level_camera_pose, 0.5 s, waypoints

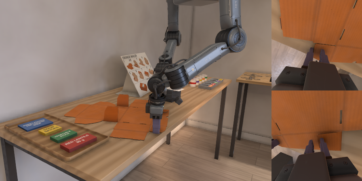R 135 374 1101, -5 96 -27, 18 28 94, 24. L 95 387 878, 3 99 14, 18 -14 97, 24. Base. Camera 402, 0 24 97, 100 -2 0
R534594525495596473518528594024 L524597469503599514518486597024 B500500500

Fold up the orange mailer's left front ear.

R534595526495596473518527595024 L524597473503599514518486597024
